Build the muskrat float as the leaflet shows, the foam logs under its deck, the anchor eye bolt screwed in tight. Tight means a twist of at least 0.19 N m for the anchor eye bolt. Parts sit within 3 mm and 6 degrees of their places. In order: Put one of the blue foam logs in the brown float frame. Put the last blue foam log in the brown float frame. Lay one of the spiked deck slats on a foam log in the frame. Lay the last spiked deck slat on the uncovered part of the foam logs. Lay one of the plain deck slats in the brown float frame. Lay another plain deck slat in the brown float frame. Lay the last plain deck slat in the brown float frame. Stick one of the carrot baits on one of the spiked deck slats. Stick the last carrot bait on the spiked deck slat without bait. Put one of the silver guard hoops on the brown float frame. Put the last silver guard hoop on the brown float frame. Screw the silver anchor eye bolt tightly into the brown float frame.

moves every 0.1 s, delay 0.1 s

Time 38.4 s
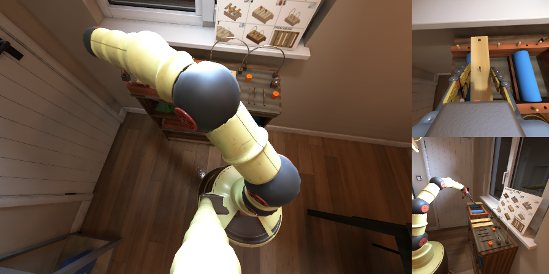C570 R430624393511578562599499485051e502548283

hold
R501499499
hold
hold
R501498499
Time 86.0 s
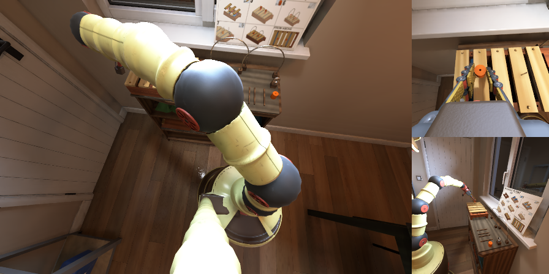C570 R429614394509577563599500485029e502546282

hold
hold
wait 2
R501500498
R501502497
R501506497
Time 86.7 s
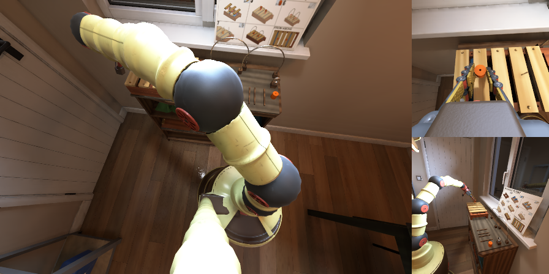C570 R429615393510577563599500485029e502546282

R501508498
hold
R501501499
hold
hold
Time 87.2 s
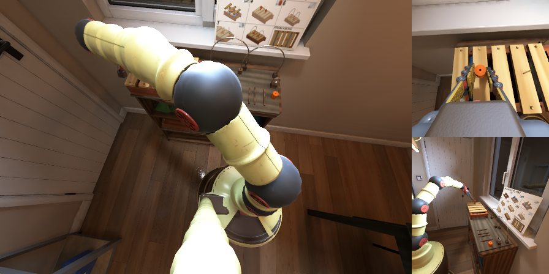C570 R429618393510577563599500485029e502546282

hold
R500505499
R500512499
R501518499
R501516499
R502510498
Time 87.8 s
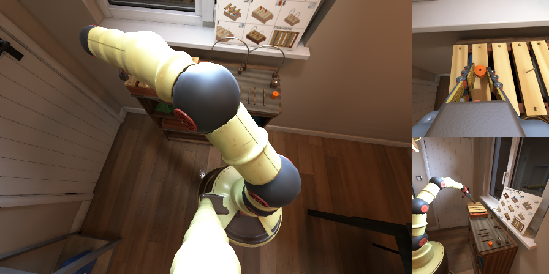C570 R429623393510577563599500485029e501547283

hold
hold
hold
R501500499500500500514
R501500499500500500511
hold
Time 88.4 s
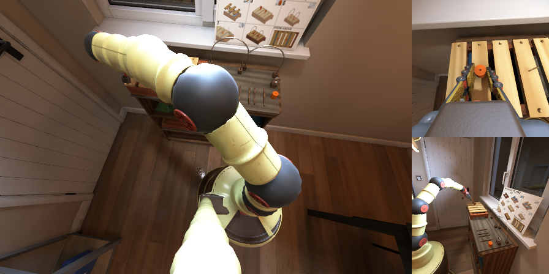C570 R429625393509576564599500485029e501548283

hold
hold
hold
hold
hold
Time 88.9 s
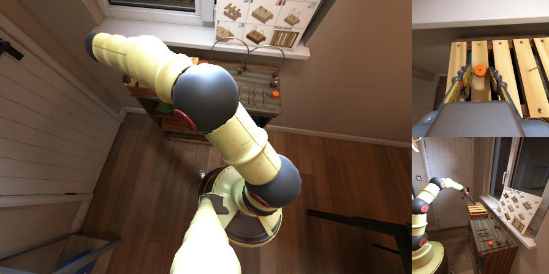C570 R429625393510577564599500485043e501548283

hold
hold
R503479499
R507463498
R525463494
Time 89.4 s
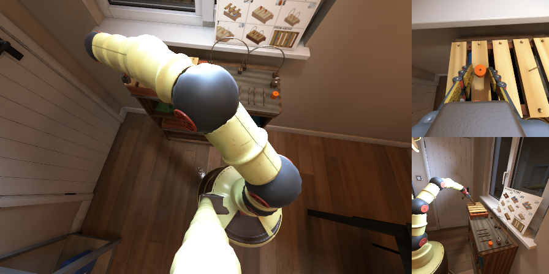C570 R430624393510577564599500485040e502547282

R545482489
R558494487
R559498487
R559501487
R558502487
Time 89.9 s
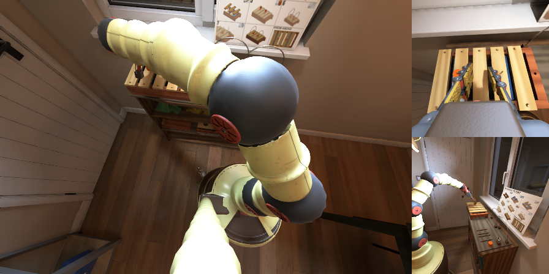C570 R453615388509576564599501486040e521536271

R559502487
R559501487
R560501486
R559501486
R559501487
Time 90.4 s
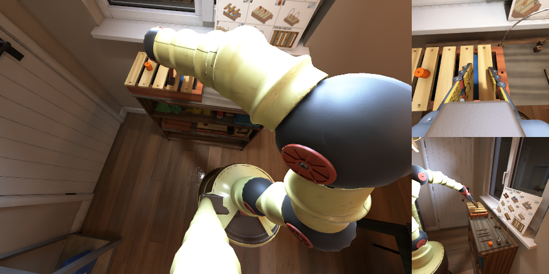C570 R479616383509576564599501486040e536532260

R559501487
R559501487
R559501487
R559501487
R559501487
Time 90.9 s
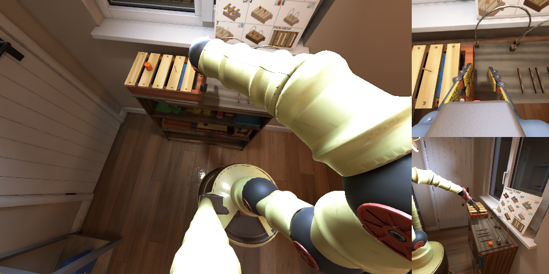C570 R508618376509576564599501486040e548530245

R559501487
R559500487
R560501487
R560501487
R560501487
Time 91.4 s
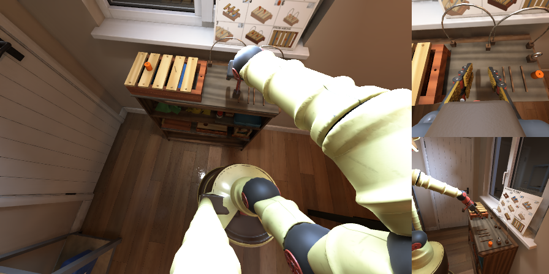C570 R538620370509577564599501486040e552530230

R560501487
R560502487
R560502487
R560501487
R560502488
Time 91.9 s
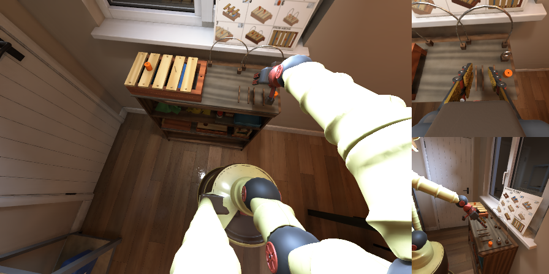C570 R570621363508577564599501486040e544529224

R553511489
R542522491
R525531494500502499500
R510534497
R501529498
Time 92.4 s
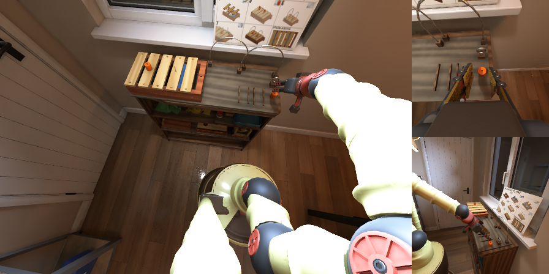C570 R590629359509576564599501486040e542531230

R500519498
R500509498
R500504499
hold
hold
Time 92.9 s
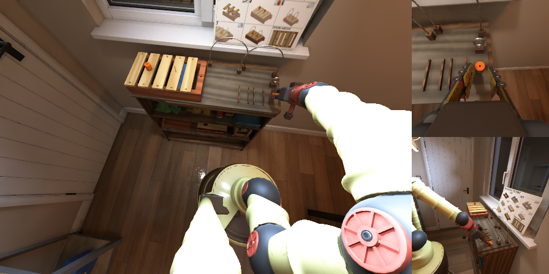C570 R590638359510576564599500485040e544533234

R500499499
hold
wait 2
R501504502
R501510506
R502516511
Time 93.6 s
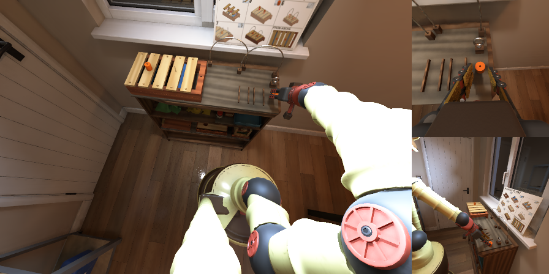C570 R590640360510576564599500485040e545533235

R502516513
R502510509
R501502503
hold
R500498498500500500479
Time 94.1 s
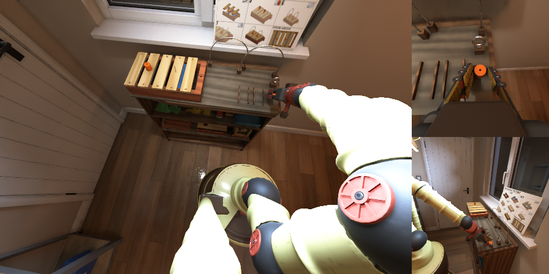C570 R591645364510577564599500485040e548535241

hold
hold
hold
hold
hold
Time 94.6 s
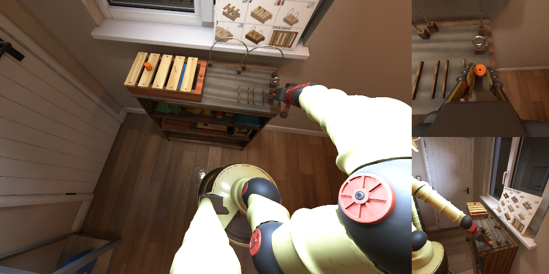C570 R591645364510577563599500485029e548534241

hold
hold
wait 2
R501479499
R501460499
R501449499
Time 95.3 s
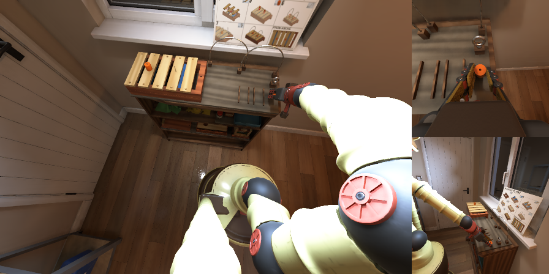C570 R591641364510576564599500485029e546532238

R498452500
R487456503
R474462505
R459476507
R448488509
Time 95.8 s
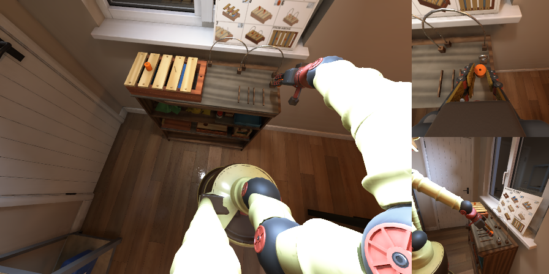C570 R586621365511577563599500484029e544528231

R442495510
R441495510
R441495510
R441495509
R441496509
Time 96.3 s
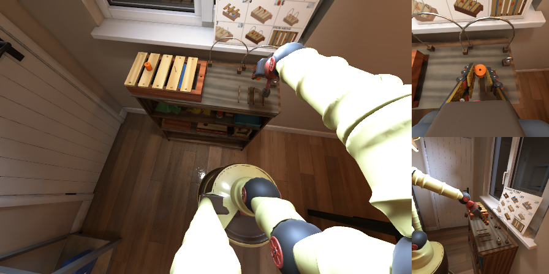C570 R558617370512577563599499484029e549527229

R442496509
R442496510
R442496510
R442496509
R443496509
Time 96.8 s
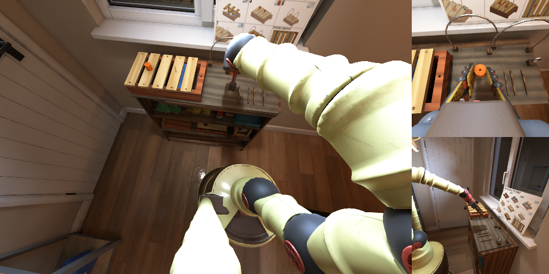C570 R529615376511576563599499484029e551527238

R443496509
R443496509500499501500
R443495510
R444495510
R443495509
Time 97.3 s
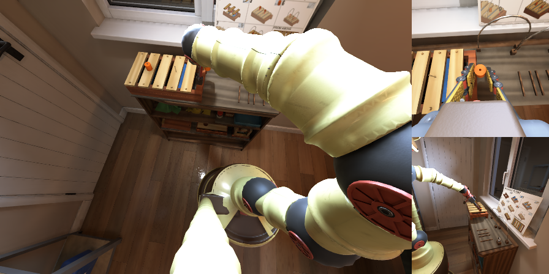C570 R500614382511577563599499484029e544528252

R443495509
R444495510
R447496509
R457501507
R471506504
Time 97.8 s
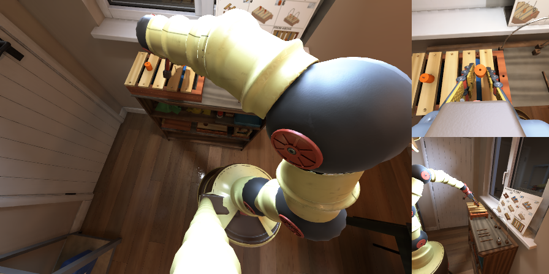C570 R471612387511577563599499484029e530531266

R486506502
hold
hold
hold
hold
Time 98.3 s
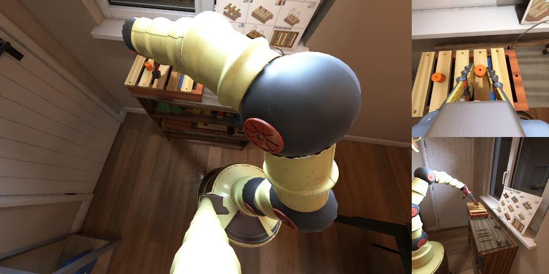C570 R463614388510577564599500484029e525533269

hold
hold
hold
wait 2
R501500498
R501503497
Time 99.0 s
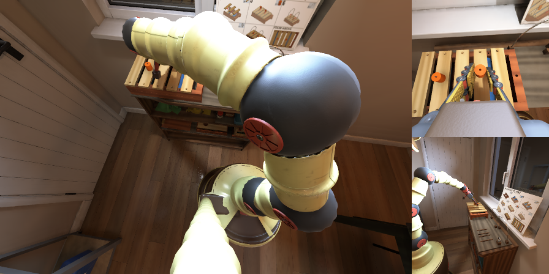C570 R463614389510577564599500484029e525533269

R502507497
R502508498
R501505498
hold
R501498499
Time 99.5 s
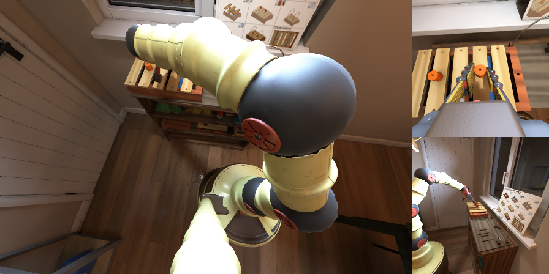C570 R463618388510577564599500484029e525534270

hold
hold
R501506499
R501513498
R501518498
R500516499
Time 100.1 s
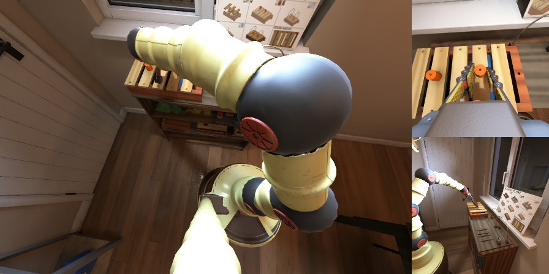C570 R464622388510577564599500484029e524535271

R501510499
hold
hold
R501501498499500500515
R501501498499500500511
